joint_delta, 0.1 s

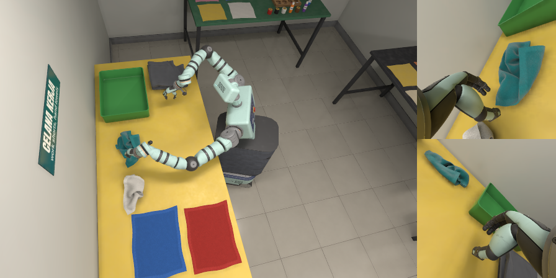R joints 138 54 -92 103 -120 82 -132, 589 -24 155, 2 0 -100, 98 20 1, 40, tips 13 13 104, 18 66 106, 3 66 105. L joints 84 69 -25 59 98 -94 26, 718 442 112, 1 -1 -100, -100 10 -1, 40, tips 12 -13 104, 18 -65 105, 4 -66 106. Torso joints 84. Base. Camera 292 1048 1532, -1 -50 -87, -99 -14 9

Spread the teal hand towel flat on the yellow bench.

R495478514471526483460501t500500500i500500500m500500500 L536448490396454539424501t500500500i500500500m499500499 B500500500
